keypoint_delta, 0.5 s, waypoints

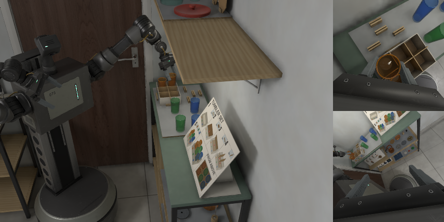R -499 761 1213, 65 73 22, -6 34 -94, 110. L 38 1021 1862, 37 88 -29, -61 0 -79, 57. Base. Camera 1964, 0 57 82, 100 0 0

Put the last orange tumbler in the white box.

R500500500 L500531500491501488509501512 B500500500
